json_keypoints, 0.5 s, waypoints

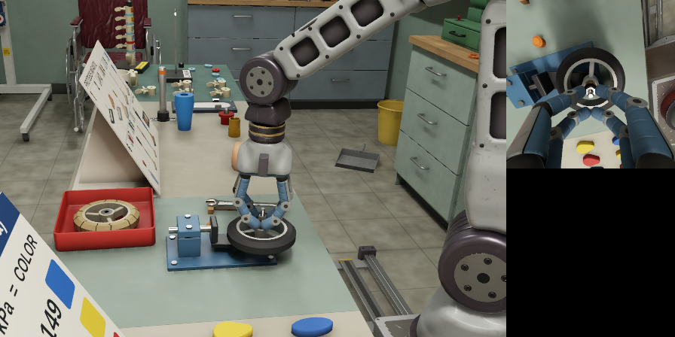R 618 -209 89, 0 0 -100, -96 27 0, 12, tips 18 -14 146, 18 14 146, -18 7 144, -18 -8 144. Camera 805 630 551, -18 -90 -39, -98 18 4
{"arm": {"points": [617.4, -209.4, 208.7, 633.2, -213.6, 88.7, 602.3, -205.1, 88.6], "thumb": [18.0, -13.6, 145.8], "index": [18.4, 14.4, 146.5], "middle": [-18.4, 7.4, 144.1], "ring": [-18.4, -7.8, 144.2]}}

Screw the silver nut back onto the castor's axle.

{"arm": {"points": [599.1, -215.2, 208.4, 612.6, -199.1, 88.4, 585.6, -230.8, 88.3], "thumb": [17.8, -18.3, 146.0], "index": [18.4, 19.0, 147.0], "middle": [-18.4, 17.5, 146.2], "ring": [-18.4, -17.7, 146.5]}}
